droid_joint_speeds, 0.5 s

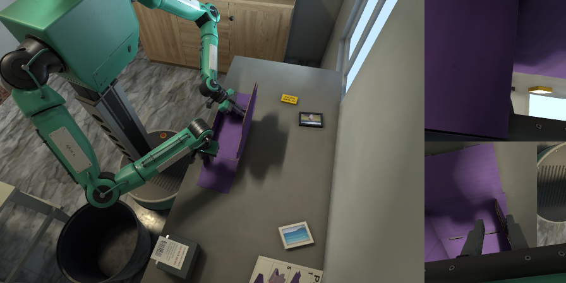R joints 41 23 -67 97 46 -93 -37, 504 -69 876, 0 0 -100, -99 -16 -1, 34. L joints 30 44 -76 108 -12 -67 90, 546 221 861, 77 10 -64, -13 99 0, 2. Torso joints 798. Base. Camera 817 -455 1812, -30 43 -85, 89 45 -9

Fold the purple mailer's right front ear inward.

[0.10, -0.33, -0.04, -0.33, -0.05, 0.00, 0.01, 0.72, 0.00, 0.00, 0.00, 0.00, 0.00, 0.00, 0.00, 1.00, 0.000, 0.000, 0.000, 0.000]
